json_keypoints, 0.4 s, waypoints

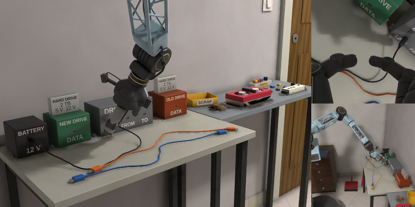R 836 50 855, 51 8 -86, 36 -93 13, 22, tips 0 -24 158, 30 124 157, 0 22 160, -30 124 157. Camera 56 865 1242, 58 -77 -27, -80 -60 -2
{"arm": {"points": [774.8, 40.1, 958.1, 828.6, 69.5, 852.7, 843.8, 30.2, 858.1], "thumb": [0.0, -24.0, 157.8], "index": [30.3, 124.1, 157.3], "middle": [0.0, 21.7, 160.2], "ring": [-30.3, 124.4, 157.3]}}

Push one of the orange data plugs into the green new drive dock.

{"arm": {"points": [754.4, 61.4, 957.8, 796.6, 106.5, 852.7, 823.0, 73.8, 857.8], "thumb": [0.0, -24.3, 158.1], "index": [30.3, 124.2, 157.0], "middle": [0.0, 22.3, 160.1], "ring": [-30.3, 124.2, 157.1]}}
